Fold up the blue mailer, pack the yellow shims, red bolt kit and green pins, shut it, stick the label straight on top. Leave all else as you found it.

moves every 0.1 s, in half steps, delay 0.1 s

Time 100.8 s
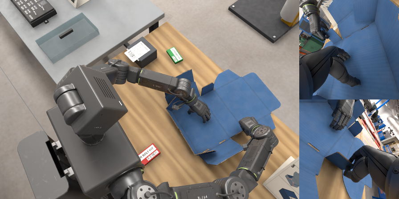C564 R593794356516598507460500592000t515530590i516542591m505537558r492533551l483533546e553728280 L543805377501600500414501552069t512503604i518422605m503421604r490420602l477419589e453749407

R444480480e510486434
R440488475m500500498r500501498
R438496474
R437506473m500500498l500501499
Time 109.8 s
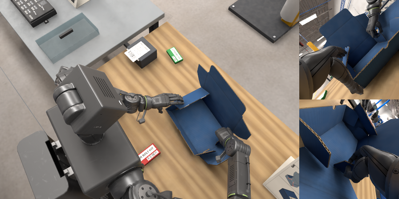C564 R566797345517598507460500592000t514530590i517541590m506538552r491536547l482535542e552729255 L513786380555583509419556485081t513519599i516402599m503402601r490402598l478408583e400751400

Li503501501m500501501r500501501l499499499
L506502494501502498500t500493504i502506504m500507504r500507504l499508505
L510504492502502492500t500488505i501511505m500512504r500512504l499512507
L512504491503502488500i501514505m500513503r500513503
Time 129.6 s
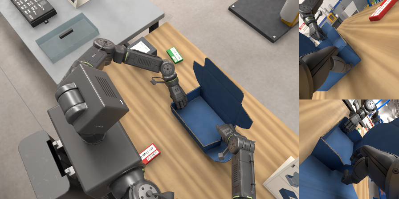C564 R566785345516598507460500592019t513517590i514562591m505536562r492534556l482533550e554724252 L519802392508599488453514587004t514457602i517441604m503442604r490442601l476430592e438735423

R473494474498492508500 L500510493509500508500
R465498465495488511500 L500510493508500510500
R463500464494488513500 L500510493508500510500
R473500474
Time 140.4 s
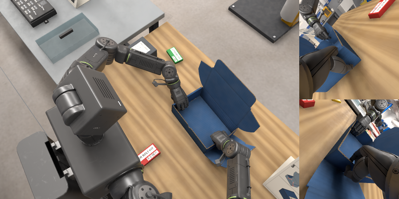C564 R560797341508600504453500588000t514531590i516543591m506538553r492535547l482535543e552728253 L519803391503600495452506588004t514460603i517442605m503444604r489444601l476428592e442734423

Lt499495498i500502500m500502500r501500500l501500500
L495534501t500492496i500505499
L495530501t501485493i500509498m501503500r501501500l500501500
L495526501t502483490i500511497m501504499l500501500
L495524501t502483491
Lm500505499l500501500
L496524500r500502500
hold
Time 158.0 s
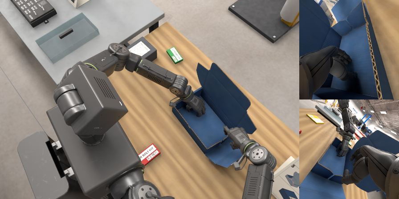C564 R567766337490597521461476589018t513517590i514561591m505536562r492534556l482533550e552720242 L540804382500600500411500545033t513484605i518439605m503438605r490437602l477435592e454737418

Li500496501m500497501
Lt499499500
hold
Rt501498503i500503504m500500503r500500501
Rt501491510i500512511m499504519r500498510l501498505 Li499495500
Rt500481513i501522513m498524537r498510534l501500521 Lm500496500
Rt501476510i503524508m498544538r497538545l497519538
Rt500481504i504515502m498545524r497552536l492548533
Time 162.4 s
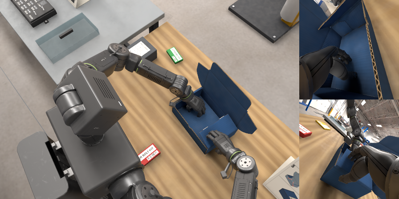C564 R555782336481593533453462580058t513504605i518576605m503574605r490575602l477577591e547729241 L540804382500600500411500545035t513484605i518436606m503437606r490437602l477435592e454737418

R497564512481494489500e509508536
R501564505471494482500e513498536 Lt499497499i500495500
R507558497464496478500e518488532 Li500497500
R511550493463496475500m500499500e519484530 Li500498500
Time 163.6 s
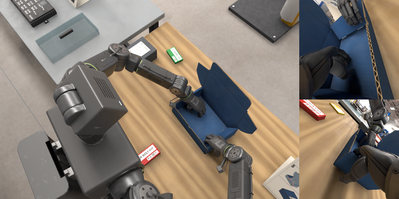C564 R556798335496600506445493583058t513504605i518575605m503575606r490575602l477577591e551728251 L540805382501600499411502545018t513470601i518436604m503442604r490437602l477435592e454738418

R495502509t500504500r500496500l500495500 L490526505t499516503m500494501
R493502512497500498500t500504500r500501500l500496500 L490528505m500493502
Rt500504500m500500501l500496500 L490530505t499513502i500502501m500494501
Rt500504500l500495500 Lt499513502m500495501
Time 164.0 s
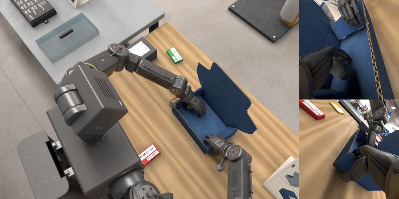C564 R555798337497600505445494584054t513509605i518576605m503575605r490574602l477570592e551728251 L540805382502600499411503545026t513475602i518436605m503439605r490437602l477436592e454738418

Rt500504500 Lt499515502i500503501
Rt500504500l500496500 Lt499516502
Rl500501500 Lt499517502i499503501m500497501
R498502503t500503500 Lt499517502m500498501
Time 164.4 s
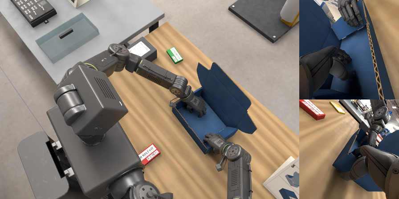C564 R555798337497600505445494583049t513514605i518576605m503576606r490575602l477567592e552728252 L541805382502600499411502545030t513478603i518437605m503436605r490437602l477436592e454738417

R497502505t499503500 Lt499518502
Rt499503500 Lt499518502m500499502
R497502505t500503500 Lt499519502
Rt500503500 Lm500499501
Rt500503500 Lt498520501m500499501
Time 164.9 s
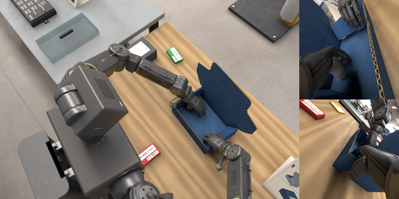C564 R555798337497600505445494584046t512517605i518576605m503576606r490575602l477568592e552728252 L541804381502600499411502545031t513480604i518438606m503436606r490437602l477436592e454738417

Rt500503500 L487532506
R501502503t500503500 Lt498521500m500500501
Rt500503500 L486530508t498522500
Rt500503500 Lt498522500
Rt500503500 Lt498523500i499500500
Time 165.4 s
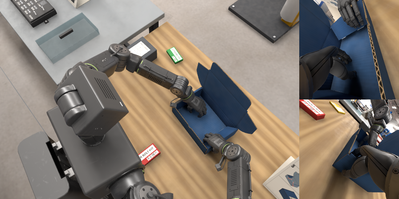C564 R555799337497600505445494584042t513521605i518576605m503576606r490575602l477568592e552728252 L541804381501600500411501545031t513481604i518439606m503437606r490437602l477436592e454738417

Rt500503500
R498502503t500503500 Lt498523499m500501500
hold
Rt500502500 Li501499500
Rt501510496i500494500m500496499r500499500l500505500
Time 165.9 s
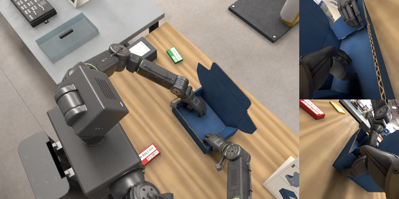C564 R555799337497600505445494584038t513525605i518576605m503576606r490575602l477568592e552728252 L541804381501600500411501545036t513486605i517438606m503436606r490437602l477436592e454738417

Rt503524490i499485500m500492499r500497500 Lt499517499i501499499
Rt505535480i499478498m500488498r500495500 Lt498516499
Rt504531483m500491499r500495500l500499500 L487530506t499513499m500501500
Rt503529484i500480497m500490499r500495499 Lt499509500
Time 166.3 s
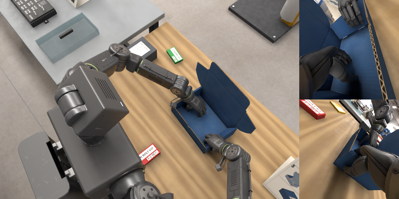C564 R555799337497600505445495583023t514534602i517570606m503570605r490571602l477573592e551729252 L540805382500600501411500545041t512493604i518439604m503439605r490437602l477436592e454737418

R498494508t502525486i500480496m500490498r500495499 Lt499504500i500496501
R498494508500500500500t502526486i500480496m500489498r500495499l500498500 Lt500500501m500497502
Rt502527484i499480495r500495500 Lt500498501i500495502
Rt502528484m500491498 Lt500496501m500496502
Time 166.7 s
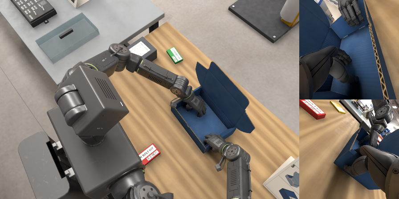C564 R555800337497600504445495583018t514535602i518566605m503566605r490566602l477570592e551729253 L540805382500600501411499545042t512494604i518440604m503440604r490437602l477436592e454737417

Rt502529483i499482496r500496500l500498500 Lt500494500i500494502
Lt500493500m500496502
Rm501493498r500496500 Lt500491500
Ri500484496l500498500 Lt500490500i500494502
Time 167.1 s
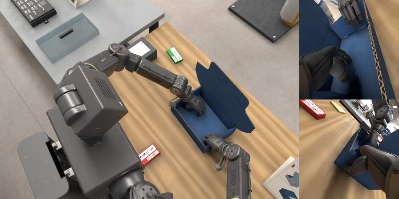C564 R554799337497600504445495583016t514535603i517564605m503565605r490565602l477568592e551729253 L540805382500600500411500545042t512493605i518439605m503438605r490437602l477436592e454737418

Lt501488499i500493501m501496501
Rr500496499 Lt501487499
Rl500498500 Lt501485499m501496501
Rr500497499 Lt501484499
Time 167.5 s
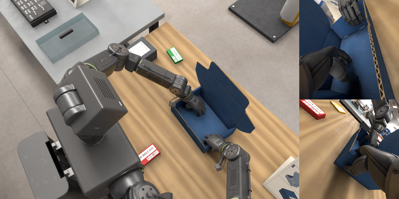C564 R554799337497600504445495583016t514535603i518564605m504564604r490564602l477566592e551729253 L540805382501600500411501545042t512491605i518437605m504437605r490437602l477436592e453737418

R501498505 L496528500t501483498
Rr500497499l500498500 Lt501482498
Rr500496499 Lt501481498
Lt502484498i501494501
R500498504t502528483l499501500 Lm500498501
R502498504 Lt502486498
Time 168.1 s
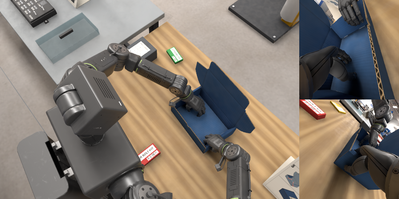C564 R555799337497600504445495583016t514535603i518564605m504564604r489564602l478564592e551729253 L540805382501600500411500545036t512485604i518437605m504436605r490437602l477436592e453737418

R503498502
R504500500 Li500495501m500499501
R505500499t502527484
Rt501526485m500493498r501496499 Lt502489499
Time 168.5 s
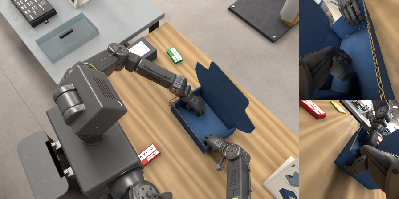C564 R555800337497600504445495583015t514537602i518564605m504564604r489564602l477565592e551729252 L540805382501600500411501545033t512482604i518437605m504436605r490437602l477436592e453737418

R505500499t501527485i499482496m500491498l500498500 Lt502490499
R505500496t501526486 Lt502492499m499500501
R505500496i499481495
R507500497i500480495m500489497r500495499l500498500 Lt502494499
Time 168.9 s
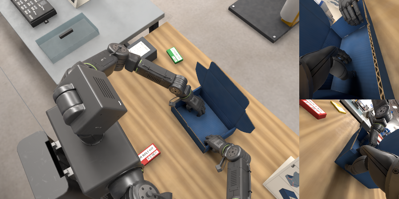C564 R555800336497600504445495583012t513539602i517564605m503564605r490564602l477564592e551729252 L540804382501600500411501545031t512480604i518437605m504436605r490437602l477436592e454737418

R507500497
R508500495 Lt502495500
Ri499479494m500488497r500494499l501497500 Lm500501501
L496528500t502496500
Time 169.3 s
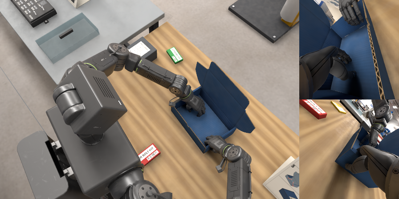C564 R556800336497600504445495583009t513541602i518563605m503564605r490564602l477563592e551729252 L540804382501600500411501545031t512480604i517437605m503436605r490437602l477436592e454737418

R504500498 Lt502498500i500496501m500501501
hold
Rt501522487m501489496l500498500 Lt501499500i500497500
Lt501500500
Lt501501500
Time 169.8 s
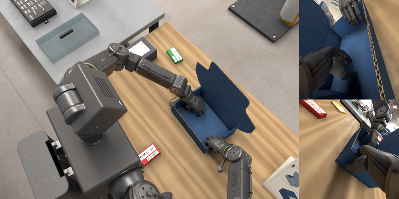C564 R556800335497600504445495583008t513542602i517563605m503563605r490563602l477562592e551729252 L540804382501600500411501545031t513480604i518437606m503437606r490437602l477436592e454737418

R505500496 Lt501502501
R503500495
R504500493t501521488r501494499 Lt501503501
hold
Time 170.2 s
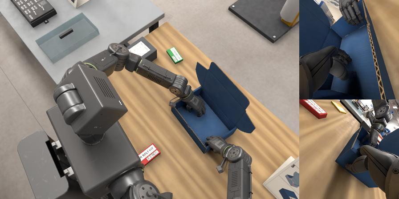C564 R556800335497600504445495583008t513542601i517563605m503563605r490563602l477562592e551729251 L540805382501600500411501545031t513480604i518437605m503437605r490437602l477436592e454737418

R504500493 Lt501504501i500497501
Lt501505501m500500501
Lt501506501
Lt501506501
Lt501507501i500497500
hold
R504500493502502501500t500516491i500481494 Lt501508501
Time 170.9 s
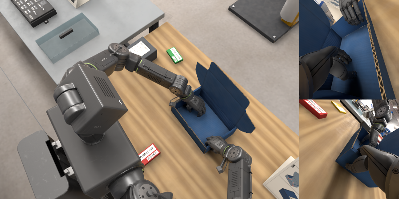C564 R556800335497600504445495583007t513543601i517563605m503563605r490563602l476563592e551729251 L540805382501600500411501545031t513481604i518437605m503438605r490437602l477436592e454737418

R503504495507502504500t500513493i500483495r500495499
R503506495511502509500t499511495i500484496m500490497 Lt501509502i499497501m500499501
R503508495514500511500i500485496m500491497 Lt500509501
R502514497513500510500t500511495i500486496m500492497 Lt500510501
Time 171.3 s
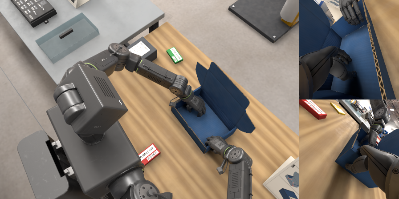C564 R556800335495600508445490583008t513541602i518562605m503562605r490563602l476563592e550730251 L540805382501600500411501545031t513481604i518437605m503438605r490437602l477436592e454737418

R501522498i500488497m501493498
R497528501m501494498 Lt501511501
R497534501i500490497
R497538501t503519490i499491498m500497499r500498500 Lt501512501
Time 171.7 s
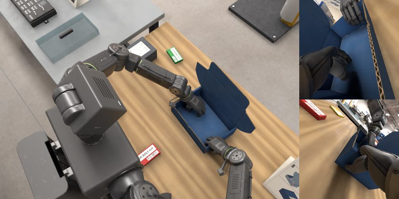C564 R556801336493599513444486582009t512538603i518560604m504560604r490560601l476563592e549732251 L540805382501600500411501545031t512481604i517437605m503438605r490437602l477436592e454738418

R497540501i499493499m500498500l501498500 L495530501m500498500
R498540499r500499500 Lt502513501
Rl501498500 L493532503i501497500
Rr500499500 Lt503514501
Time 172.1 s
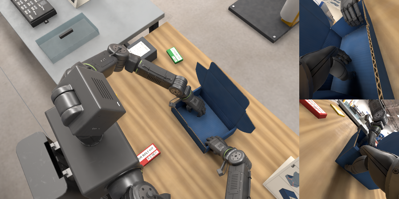C564 R556802336495599513444486581005t513538603i517555604m504558603r490558601l476564591e549732251 L540805382501600500411501545032t512481604i517438605m503437605r490437602l477436592e454738417

Rr500499500
Lm501499501
Rr500499500 Lt503515502
R497532501499504509500 Lm500500501
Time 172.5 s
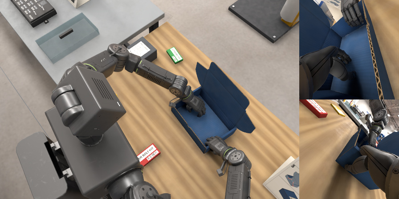C564 R556802336495599513443486581005t513538603i517555604m504558603r490557601l475565591e549733251 L540805382501600500411501545032t512481604i517437605m504437605r490437602l477436592e454738417

Lt503516501i501498501
R497532501r500499500 Lm500500501
L493532503t504517501i501498501
R497534501t502519491
R497536501r500501501
R497538501 Lt504517501i501497501
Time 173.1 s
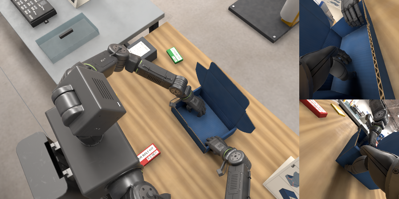C564 R556803336495599514443486581006t513538603i517555604m504558603r490556601l475565591e549733251 L540805382501600500411501545032t512482604i518438605m504437605r490437602l477436592e454738417

hold
Rr500501500
Lt504517501
hold
Lm499500500
Rr500499500
R496532500t501512495i500498500l501498500
R496522500t500502499i500499500r500499500l500499500
R496510500t500499500i500501500m500501500r500502500l500501500
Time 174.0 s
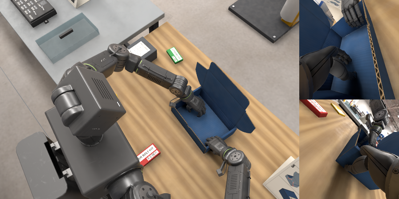C564 R556803336495599514444486581006t513537603i517555604m504558603r490557602l475564591e549733252 L540804382501600500411501545033t513483604i518438606m503437605r490437602l477436592e454738417

R497500501t500499500i500502500m500502500r500503500l500502500 Li501497500
R498490499t501500499i500503500m500503500r500504500l501503500 Lt503516500i501496500
R498488499t501499499i500503500m500503500r500504500e505488496
R500486500t501490500i500507501m500507501r500506500l500505500 L488520504t502515500
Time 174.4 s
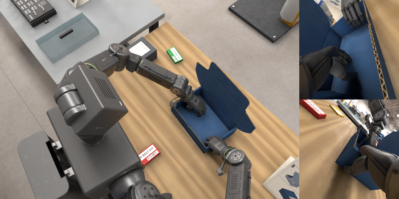C564 R555802336493599513445485582012t513534604i517557604m504560603r490561602l475567591e549733251 L540805382500600500411500545034t514484604i518438605m503438605r490437602l477436592e454738418

R499486502t500483501m500505501r500503500l501504501 L482490506
R499472502t500486501m500503501r500501500l502503501 L479454508i500495501m500499501
R496436500i500500501m500499501r500497500l502500500 L480410509t499499500
R497402498i500498500m500497501l501497500 L481380507499500502500t497489500i499502500
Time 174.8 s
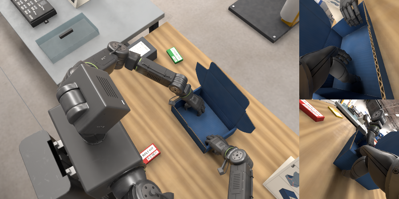C564 R556798337491599513445484582032t513519604i517563605m504565605r490564602l476572592e550731250 L539801383499600500411499545050t516498605i519434606m503437606r490437602l477436592e452737419

R495380497m500496500 L482370506t497487500i499504500
R497390498m500497500l500496500 L484386504
R498430499l500495500 L490424505
Rl500495500 L493464503t500498500
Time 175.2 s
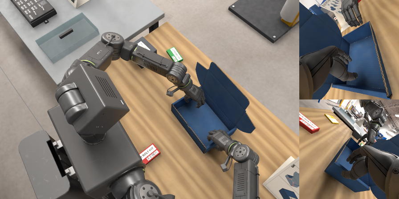C564 R555780336492599513445485582030t513518604i517561605m504561605r490562602l477568592e552723245 L536781384499600500411499545036t513486605i518437606m503437606r490437602l477436592e449728425

R499492502
hold
hold
hold
B493499502
